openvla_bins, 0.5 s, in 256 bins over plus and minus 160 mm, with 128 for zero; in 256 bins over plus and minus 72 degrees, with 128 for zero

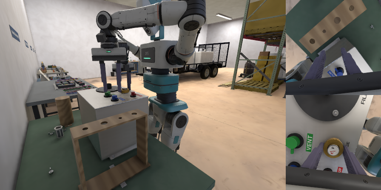R -118 -36 856, 2 96 28, 77 -19 60, 58. L -131 -27 569, 1 96 28, -99 4 -10, 47. Base. Camera 522, -2 -96 -28

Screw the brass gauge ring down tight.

128 128 128 128 128 128 137 128 128 128 128 128 128 93 128 128 128
